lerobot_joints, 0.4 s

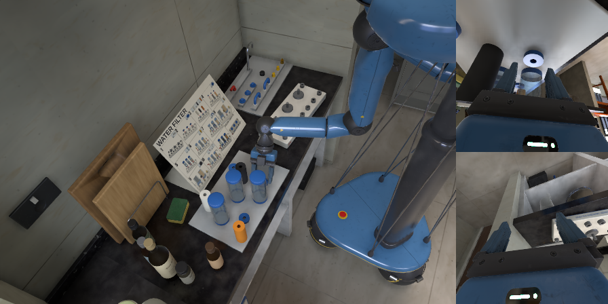R joints -26 -17 126 0 -92 0, 355 -82 913, 27 13 -95, -43 90 0, 94. L joints 55 -7 97 -28 -86 82, 181 540 816, -34 33 -88, -70 -71 1, 57. Torso joints 751. Base. Camera -513 856 1988, 59 -17 -79, -44 -89 -13
{"right_j1.pos": -26.1, "right_j2.pos": -17.4, "right_j3.pos": 126.5, "right_j4.pos": -0.1, "right_j5.pos": -91.7, "right_j6.pos": 0.3, "right_grip.pos": 100, "left_j1.pos": 54.7, "left_j2.pos": -7.4, "left_j3.pos": 97.2, "left_j4.pos": -28.3, "left_j5.pos": -85.8, "left_j6.pos": 81.9, "left_grip.pos": 61, "t1.pos": 750.5, "forward.pos": 0.0, "left.pos": 0.0, "turn_left.pos": 0.0}

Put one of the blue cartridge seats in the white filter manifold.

{"right_j1.pos": -26.0, "right_j2.pos": -17.5, "right_j3.pos": 126.5, "right_j4.pos": -0.1, "right_j5.pos": -91.7, "right_j6.pos": 0.2, "right_grip.pos": 100, "left_j1.pos": 54.8, "left_j2.pos": -7.0, "left_j3.pos": 93.6, "left_j4.pos": -28.4, "left_j5.pos": -83.0, "left_j6.pos": 83.3, "left_grip.pos": 61, "t1.pos": 750.5, "forward.pos": 0.1, "left.pos": -0.1, "turn_left.pos": 0.0}
